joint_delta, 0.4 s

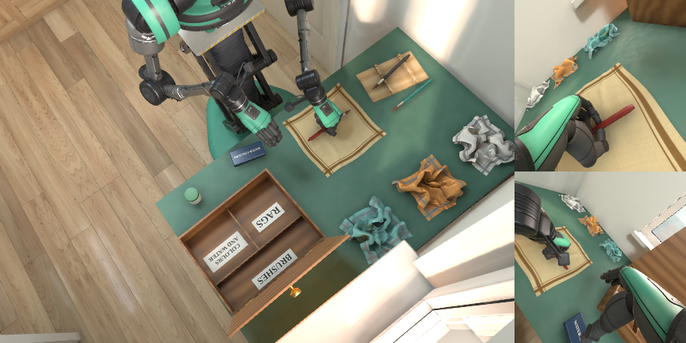R joints 3 19 -18 133 15 -89 10, 393 -116 966, 1 0 -100, 94 35 1, 96, tips 15 -12 123, 21 106 124, 4 106 125, -13 107 122, -28 104 102. L joints 10 13 -33 98 -9 -69 42, 463 86 799, 0 1 -100, -100 -8 0, 1, tips 18 -34 106, 18 -57 108, 6 -45 64, -10 -42 58, -22 -42 52. Torso joints 344. Base. Camera 946 -360 2203, -34 11 -93, 59 80 -12

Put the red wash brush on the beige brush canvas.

Rt500500500i500500500m500500500r500500500l500500500 L499499500497498505501499t501497498i501503499m500500501r500500501l500500500 B500500500
